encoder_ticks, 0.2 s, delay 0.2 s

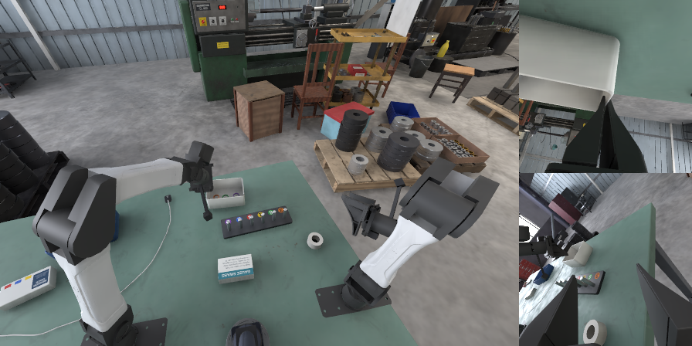R joints -60 7 142 67 15 86, 305 -373 990, 76 61 -20, 44 -73 -53, 75. L joints 31 18 103 22 107 23, 470 96 922, 65 -4 -76, 4 100 -2, 3. Camera -79 -14 1510, 72 -12 -69, -16 -99 0
1364,2131,3658,2811,2214,3024,75,2398,2256,3221,2294,3268,2309,3

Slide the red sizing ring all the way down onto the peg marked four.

1364,2131,3658,2811,2214,3024,75,2396,2251,3230,2291,3268,2308,14
